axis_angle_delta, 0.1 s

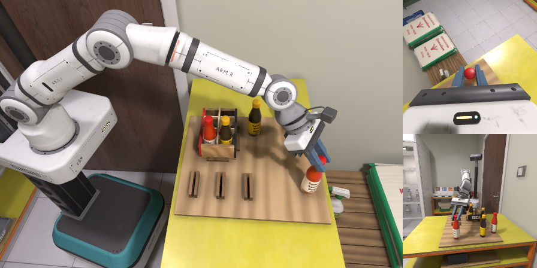R 885 91 997, 63 -16 -76, -23 -97 1, 24. Base. Camera 780 -364 1600, -28 58 -77, 93 35 -7

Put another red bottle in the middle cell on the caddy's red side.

position: -0.4 0.1 4.1; rotation: 0.25 -0.92 0.29 0.1; gripper: 0.0
